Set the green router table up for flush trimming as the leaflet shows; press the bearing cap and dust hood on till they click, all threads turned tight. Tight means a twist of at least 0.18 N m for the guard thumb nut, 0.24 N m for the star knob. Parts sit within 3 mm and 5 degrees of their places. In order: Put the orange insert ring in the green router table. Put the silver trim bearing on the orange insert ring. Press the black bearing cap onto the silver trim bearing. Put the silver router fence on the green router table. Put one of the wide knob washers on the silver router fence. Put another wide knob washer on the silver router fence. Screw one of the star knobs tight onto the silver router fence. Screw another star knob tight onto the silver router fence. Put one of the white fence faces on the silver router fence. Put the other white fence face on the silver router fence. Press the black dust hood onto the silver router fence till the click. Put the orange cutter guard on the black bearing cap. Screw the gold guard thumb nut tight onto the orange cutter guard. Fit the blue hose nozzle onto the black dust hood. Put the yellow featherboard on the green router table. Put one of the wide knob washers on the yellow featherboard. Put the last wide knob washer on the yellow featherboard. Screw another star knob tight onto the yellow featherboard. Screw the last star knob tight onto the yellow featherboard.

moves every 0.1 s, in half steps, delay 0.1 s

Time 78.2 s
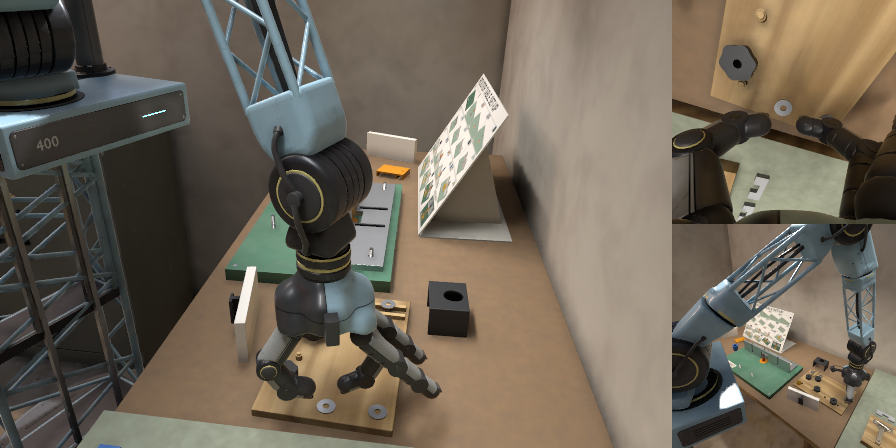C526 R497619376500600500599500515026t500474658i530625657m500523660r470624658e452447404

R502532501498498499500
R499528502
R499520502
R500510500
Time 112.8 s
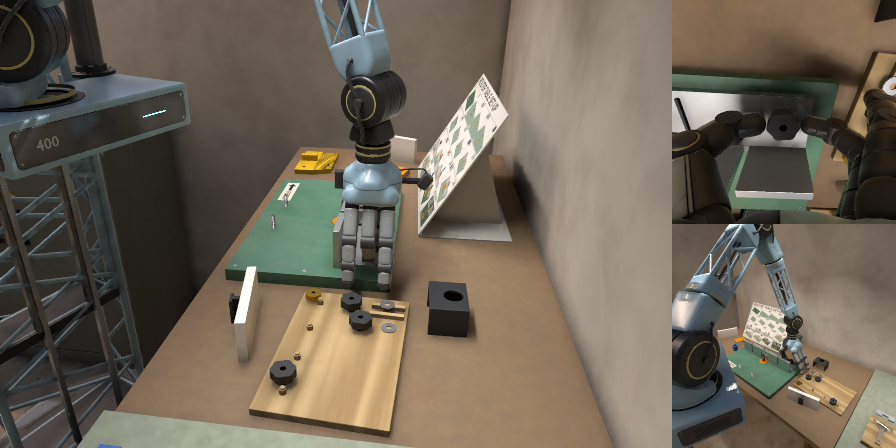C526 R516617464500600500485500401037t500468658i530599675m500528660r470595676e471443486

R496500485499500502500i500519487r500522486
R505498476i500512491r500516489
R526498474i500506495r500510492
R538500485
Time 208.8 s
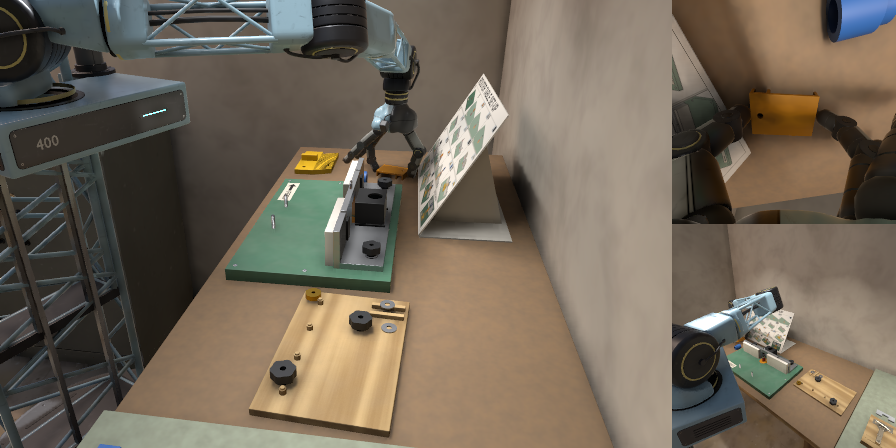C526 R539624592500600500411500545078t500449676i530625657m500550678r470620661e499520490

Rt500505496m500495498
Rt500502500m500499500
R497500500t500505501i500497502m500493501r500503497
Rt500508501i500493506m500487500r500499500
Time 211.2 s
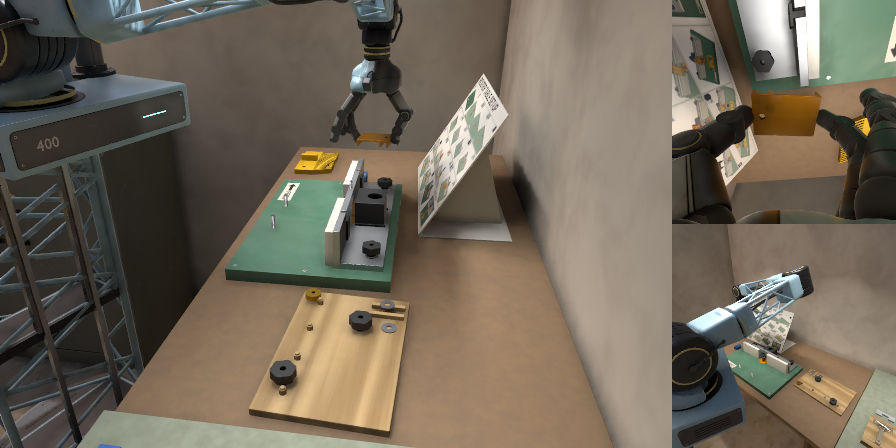C526 R523592558501600501406501533072t500453674i530595676m500548678r470595676e496495451

R455500401499490504500e470484405
R454500400498490503500e467486409
R454502403499488502500e462486409
R453502405499488502500e459490409
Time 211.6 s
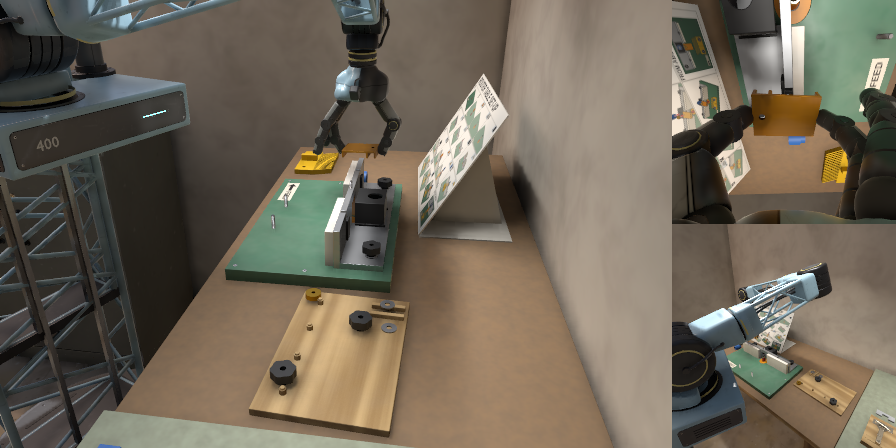C526 R514591537501600500403501526072t500453674i530595676m500548678r470595676e490491430

R454502403499490502500e454486410
R455506406499490502500e451490413
R458510411499490502500e451494421
R467516432e463500439
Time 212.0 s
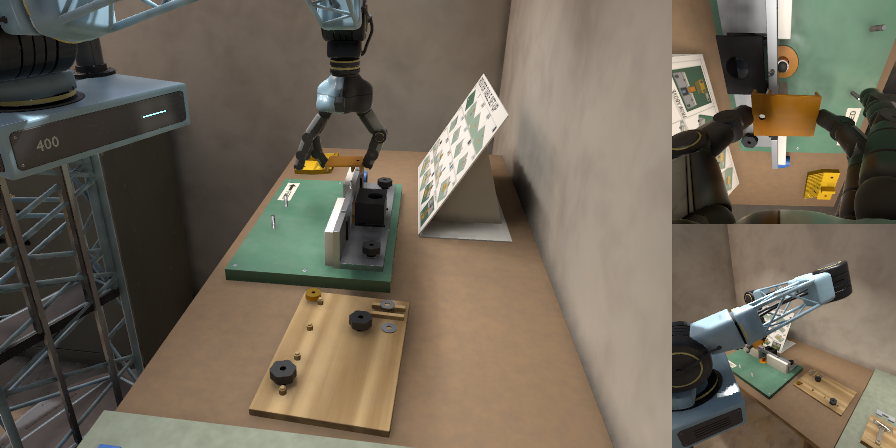C526 R505592517501600501402501518072t500453674i530595676m500548678r470595676e481488411

R478520455499496502500e476504461
R491514479
hold
hold
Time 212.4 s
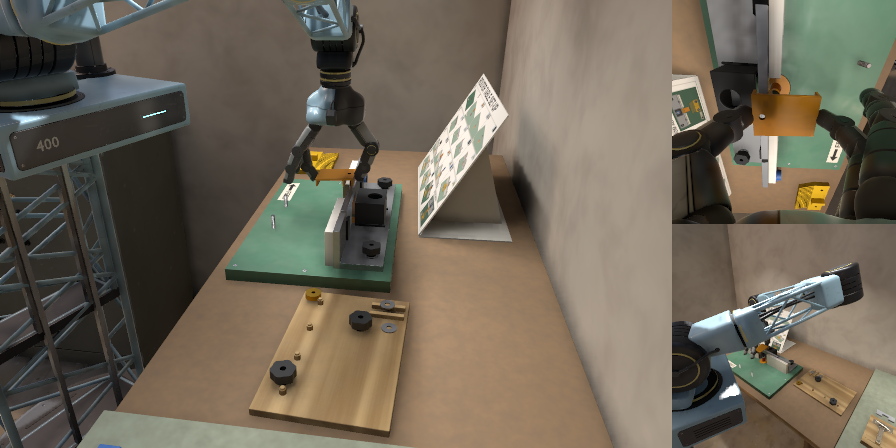C526 R501595508501600501401501515072t500453674i530595676m500548678r470595676e476489401

hold
R498500499
hold
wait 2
R502500501500500503500
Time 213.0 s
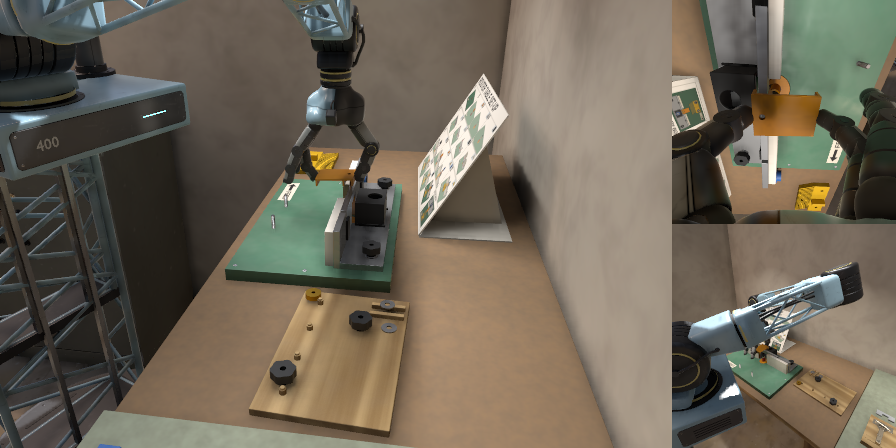C526 R501595508500600500401500515072t500453674i530595676m500548678r470595676e476488402

R503502502502500504500
R506504502503500507500
R504508501503498507500
R504510501
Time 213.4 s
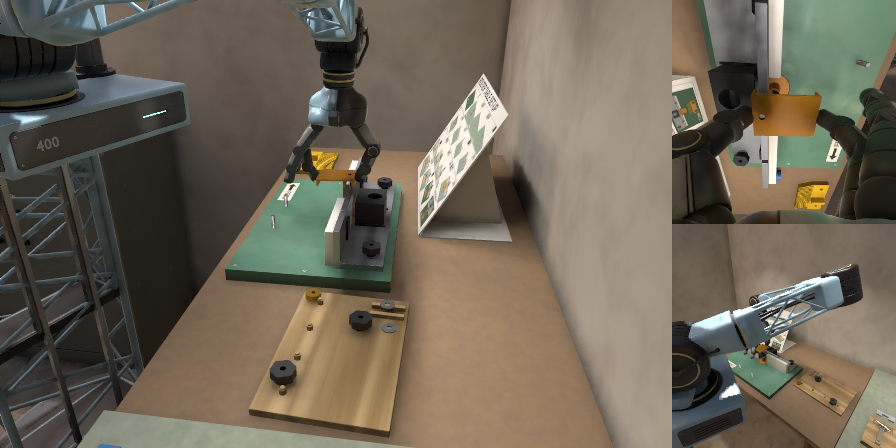C526 R502596508497600501401497515072t500453674i530595676m500548678r470595676e476490401

R502510501500500503500
R500508500
R500510500
R500510500
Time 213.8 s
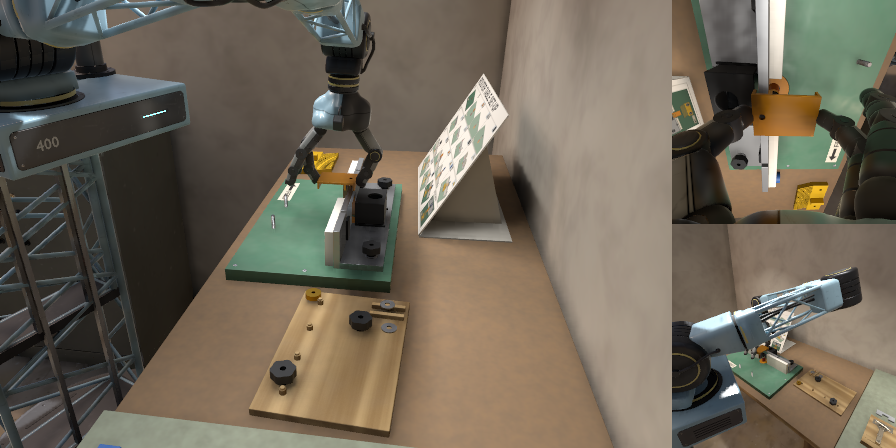C526 R502598509495600502401494515072t500453674i530595676m500548678r470595676e477492402

R500510500
R500510500
R500510500
R500508500e503512500
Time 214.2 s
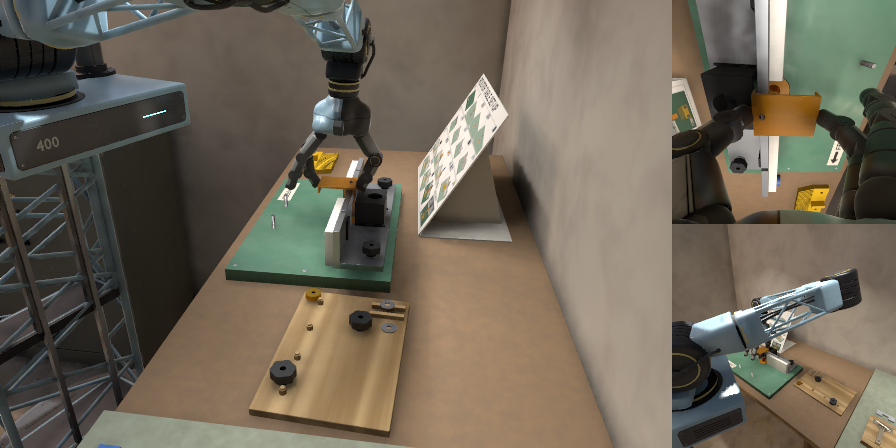C526 R502600509495600502401494515072t500453674i530595676m500548678r470595676e477493402

R500508500
R498508499
hold
hold
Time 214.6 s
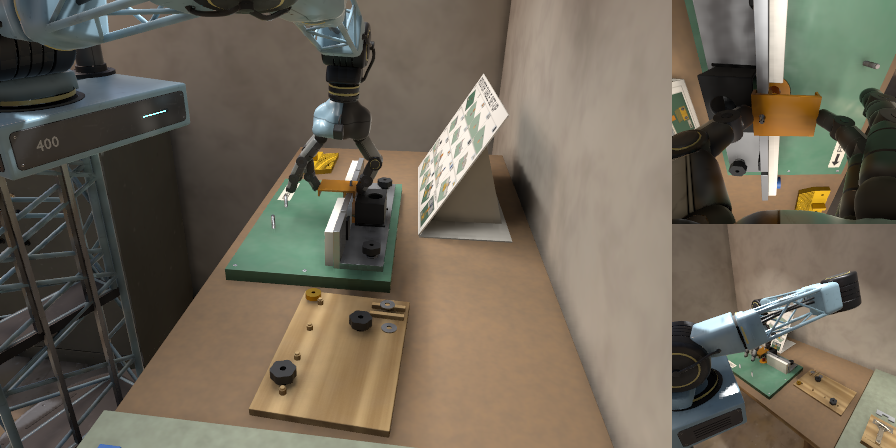C526 R502602509495600502401495515072t500453674i530595676m500548678r470595676e478495402

hold
R500500500500500500500
hold
hold
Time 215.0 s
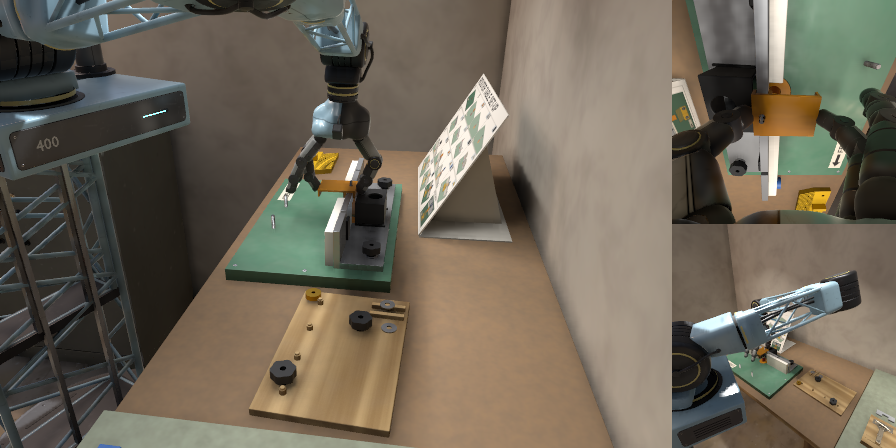C526 R502602509496600502401496515072t500453674i530595676m500548678r470595676e478494402

hold
Rt500505500m500490499
Rt500501500m500498500
Rt500500501m500501500
Rt500485502i500529481m500496500r500529481
Rt500488502i500525484m500489499r500525485
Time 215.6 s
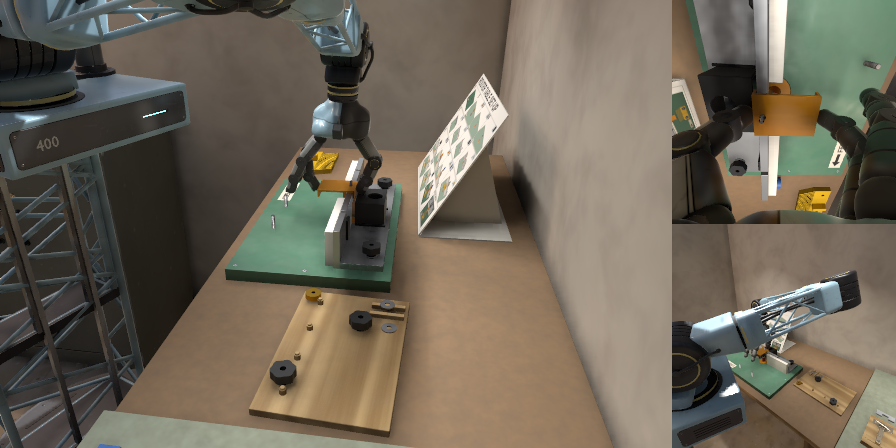C526 R502602509496600502401495515074t500452674i530595676m500550678r470595676e478494402

Rt500494502i500513492m500483498r500513493
Rt500499501i500492505m500484498r500494504
R503500500i500492505r500492506
R504494498t500497499i500507495m500509500r500507495
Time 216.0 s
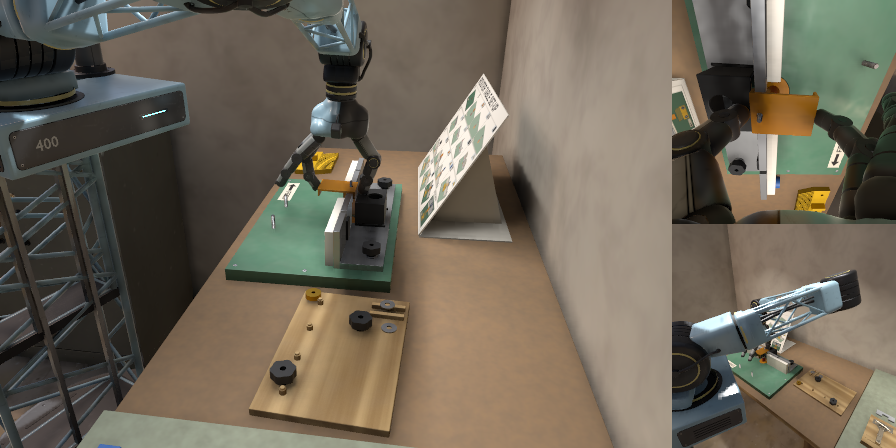C526 R501602509496600501401496515076t500446676i530611667m500545678r470612667e478494402

R504484498t500498499i500515489m500511500r500513490
R503472500502500501500m500511500r500512490
R500464500m500505500e492486494
R500466500m500500501e492486494
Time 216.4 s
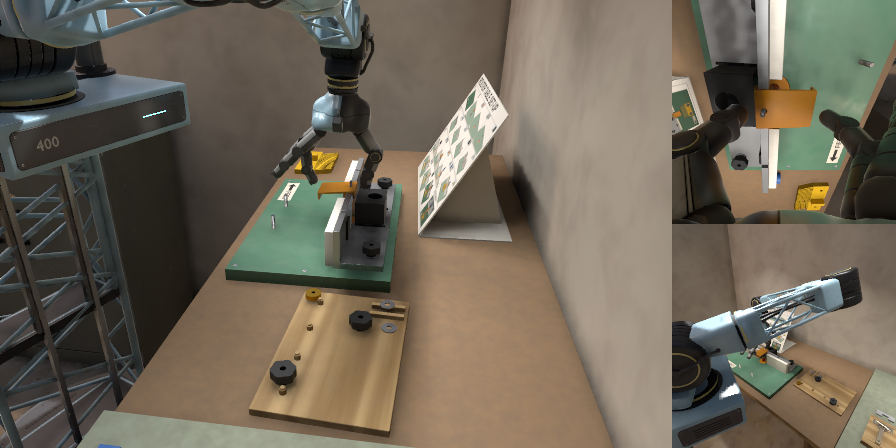C526 R502597509495600502401495515088t500444676i530623658m500555678r470623659e477492402

R500480500m500498500e497494500
Re499496502
hold
hold
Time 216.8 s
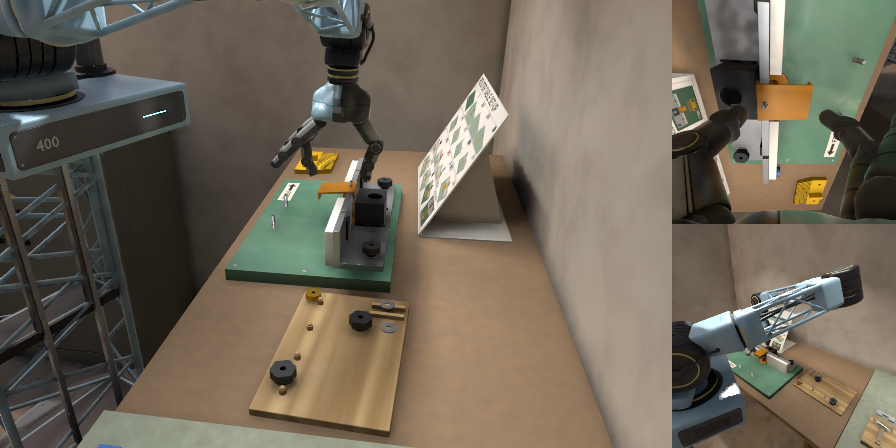C526 R502594509495600502401495515086t500444676i530624657m500554678r470624657e476490401

R497496483t500503500m500497500
R493494465t500507500m500494500
R488494437498500499500t500510496m500491496e461492452
R484498417498502499500t500512491m500489491e445494436
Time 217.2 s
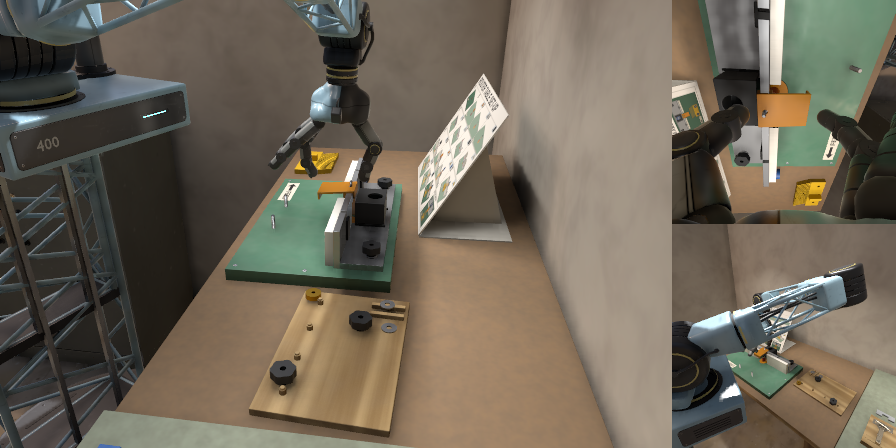C526 R501593504495600502401495515079t500447676i530624657m500550678r470624657e473489398

R483500404t500512486m500489486e430490425
R481500400500502497500t500511485m500490486e424488428
R479500399t500510489m500490490e418490429
R479500399498502499500t500507494m500491495e416490435
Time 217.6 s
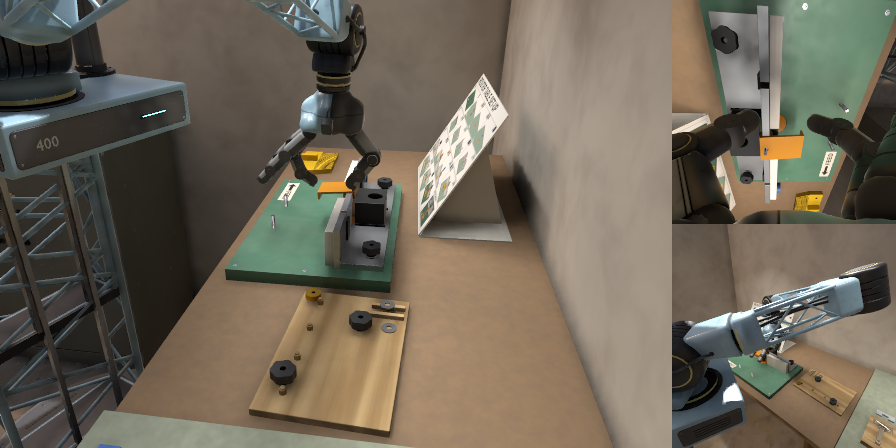C526 R498593484497600502401497516050t500462662i530624657m500535663r470624657e460487383

R480502397498502499500m500497499e416490442
R481506400497502498500t500503500m500496500e416494445
R482514401t500502502m500499500e420502450
R483524404498502499500t500494507i500499501m500495499r500499502e422508454
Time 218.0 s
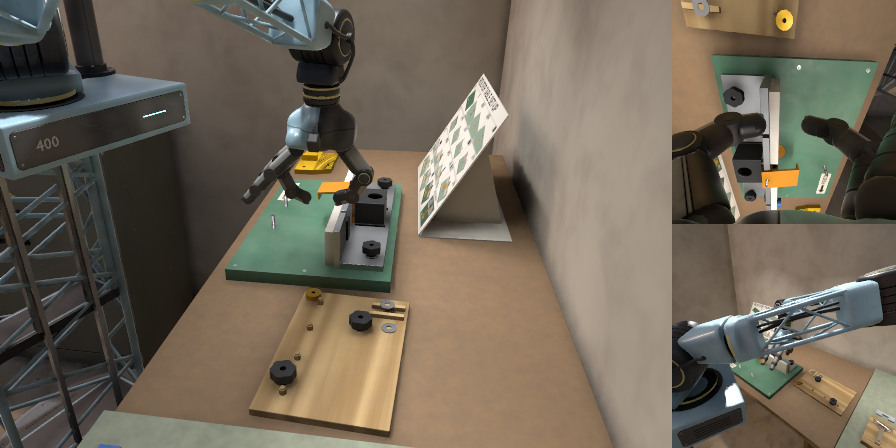C526 R494594462499600501402498517037t500469656i530624657m500529660r470624657e442485369

R484538410498502499500t500502501i500501500m500499500r500501500e430514460
R484552417498502499500t500502499e441524465
R488568435e464534474
R491578454498502499500e482544480
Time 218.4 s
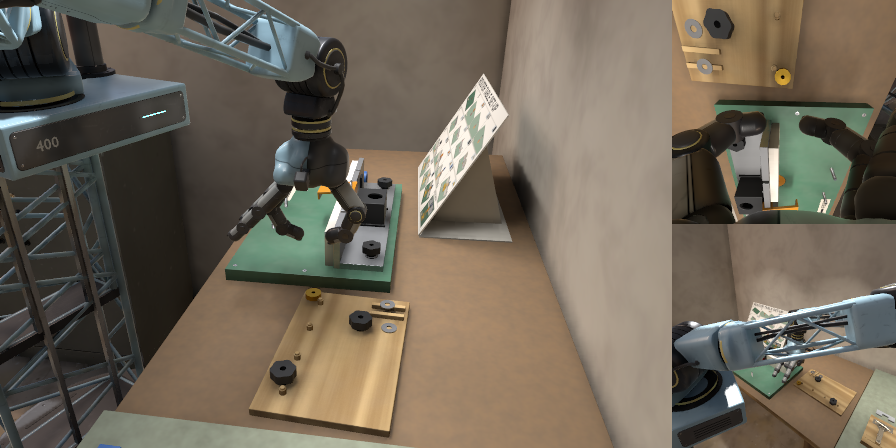C526 R491603443499600501402499518035t500469659i530624657m500527660r470625657e427489360

R496568475e500540490
R498550489e506532495
R500528497e505518496
R500514500
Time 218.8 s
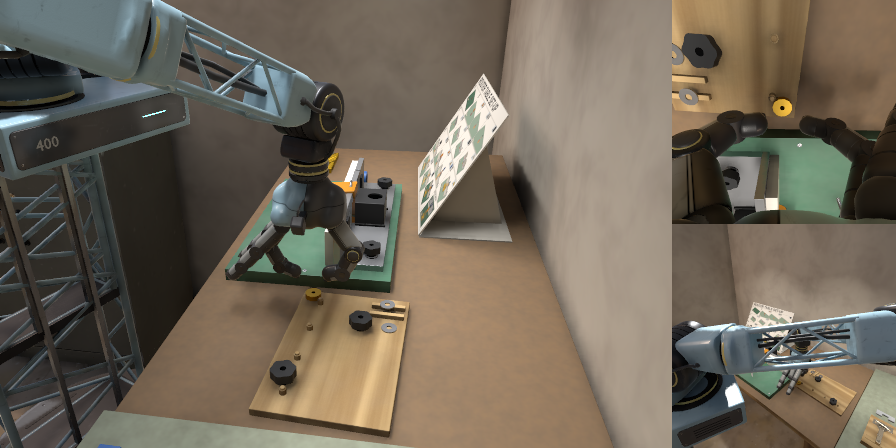C526 R490616438499600500402499519034t500470658i530623658m500527660r470624658e425497356

hold
hold
hold
R502510501
R502522504
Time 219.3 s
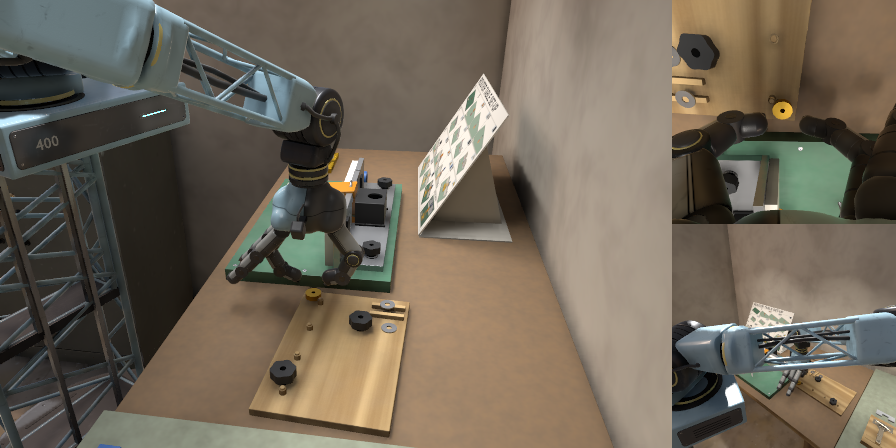C526 R490617438500600500402500519034t500470658i530623658m500527660r470624658e425498356

R500528503
R502526501e507522500
R500520500e502520497
R500514500
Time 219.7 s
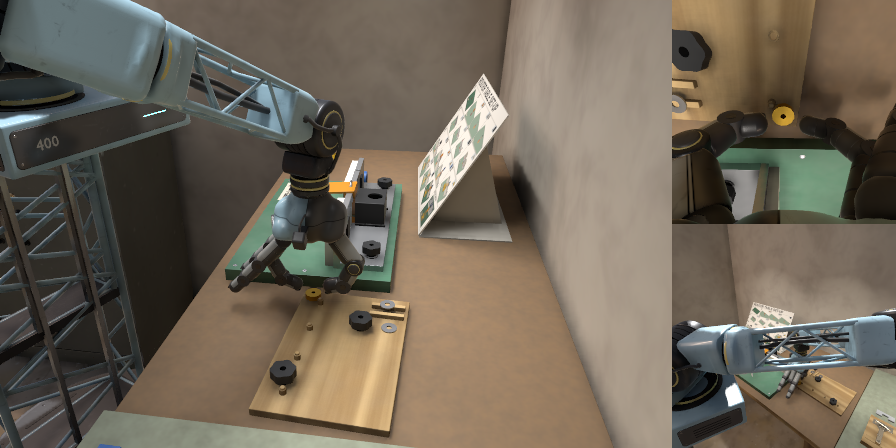C526 R491622439500600500402500519034t500470658i530623658m500527660r470624658e427502357

R500506500498500499500
R500502500
hold
hold
